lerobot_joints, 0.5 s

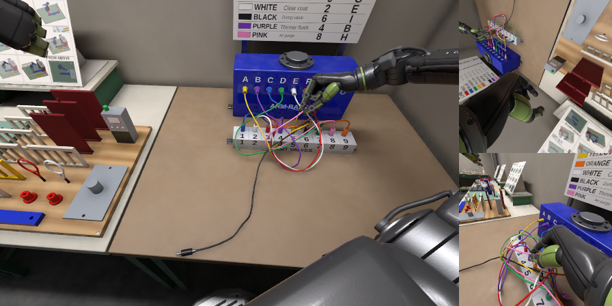R joints -9 112 -21 88 5 51 120, 428 -431 149, 0 59 -81, 94 27 19, 0, tips 14 40 125, 17 52 126, 7 45 63, -10 41 57, -22 41 52. L joints 128 21 -125 57 -37 61 59, 664 137 333, 81 2 -59, 38 75 54, 14, tips 15 -26 124, 15 -68 126, 6 -43 74, -10 -40 66, -21 -39 60. Torso joints 389. Base. Head -26 49. Camera 93 -36 505, 59 -29 -75, -44 -90 0
{"right_j1.pos": -8.8, "right_j2.pos": 111.8, "right_j3.pos": -20.7, "right_j4.pos": 87.7, "right_j5.pos": 5.2, "right_j6.pos": 51.0, "right_j7.pos": 120.3, "right_grip.pos": 0, "right_thumb_x.pos": 14.5, "right_thumb_y.pos": 39.9, "right_thumb_z.pos": 125.1, "right_index_x.pos": 16.5, "right_index_y.pos": 51.6, "right_index_z.pos": 125.7, "right_middle_x.pos": 6.5, "right_middle_y.pos": 44.8, "right_middle_z.pos": 63.1, "right_ring_x.pos": -9.6, "right_ring_y.pos": 40.6, "right_ring_z.pos": 57.3, "right_little_x.pos": -21.6, "right_little_y.pos": 41.2, "right_little_z.pos": 51.6, "left_j1.pos": 128.3, "left_j2.pos": 21.3, "left_j3.pos": -125.0, "left_j4.pos": 56.9, "left_j5.pos": -36.9, "left_j6.pos": 60.7, "left_j7.pos": 59.4, "left_grip.pos": 15, "left_thumb_x.pos": 15.1, "left_thumb_y.pos": -26.1, "left_thumb_z.pos": 124.2, "left_index_x.pos": 15.2, "left_index_y.pos": -67.6, "left_index_z.pos": 125.5, "left_middle_x.pos": 6.2, "left_middle_y.pos": -43.2, "left_middle_z.pos": 74.0, "left_ring_x.pos": -9.5, "left_ring_y.pos": -40.0, "left_ring_z.pos": 65.8, "left_little_x.pos": -21.4, "left_little_y.pos": -38.8, "left_little_z.pos": 59.8, "t1.pos": 389.0, "forward.pos": 0.0, "left.pos": 0.0, "turn_left.pos": 0.0, "pan.pos": -25.9, "tilt.pos": 48.8}

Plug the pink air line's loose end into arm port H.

{"right_j1.pos": -5.4, "right_j2.pos": 115.4, "right_j3.pos": -22.8, "right_j4.pos": 81.5, "right_j5.pos": 6.3, "right_j6.pos": 59.7, "right_j7.pos": 123.1, "right_grip.pos": 0, "right_thumb_x.pos": 17.5, "right_thumb_y.pos": 63.0, "right_thumb_z.pos": 115.5, "right_index_x.pos": 20.8, "right_index_y.pos": 30.4, "right_index_z.pos": 116.1, "right_middle_x.pos": 6.6, "right_middle_y.pos": 45.0, "right_middle_z.pos": 62.3, "right_ring_x.pos": -10.1, "right_ring_y.pos": 43.0, "right_ring_z.pos": 55.9, "right_little_x.pos": -21.2, "right_little_y.pos": 41.2, "right_little_z.pos": 51.5, "left_j1.pos": 128.3, "left_j2.pos": 21.3, "left_j3.pos": -125.0, "left_j4.pos": 56.8, "left_j5.pos": -36.9, "left_j6.pos": 60.7, "left_j7.pos": 59.4, "left_grip.pos": 15, "left_thumb_x.pos": 15.9, "left_thumb_y.pos": -25.4, "left_thumb_z.pos": 124.4, "left_index_x.pos": 15.1, "left_index_y.pos": -67.9, "left_index_z.pos": 125.3, "left_middle_x.pos": 6.3, "left_middle_y.pos": -43.2, "left_middle_z.pos": 74.1, "left_ring_x.pos": -9.6, "left_ring_y.pos": -40.0, "left_ring_z.pos": 65.7, "left_little_x.pos": -21.4, "left_little_y.pos": -38.8, "left_little_z.pos": 59.6, "t1.pos": 389.0, "forward.pos": 0.0, "left.pos": 0.0, "turn_left.pos": 0.0, "pan.pos": -25.8, "tilt.pos": 48.8}
